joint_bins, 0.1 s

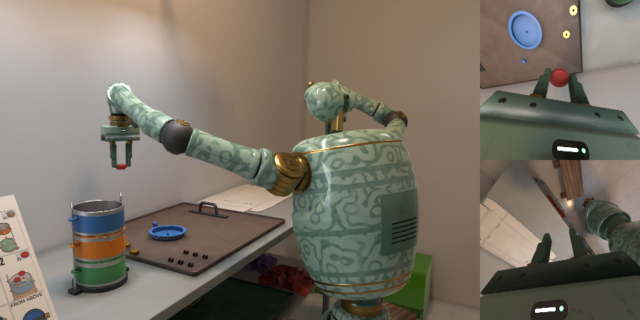R joints 150 59 -102 94 -129 153 64, 465 -353 308, -1 0 -100, -100 -1 1, 36. L joints 146 61 -114 55 -140 145 114, 513 571 263, 0 1 -100, -1 100 1, 35. Torso joints 201. Base. Camera -755 1014 462, 81 -58 -14, -58 -81 1

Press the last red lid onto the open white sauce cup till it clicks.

128 128 128 128 128 128 128 83 128 128 128 128 128 128 128 65 128 133 128 140
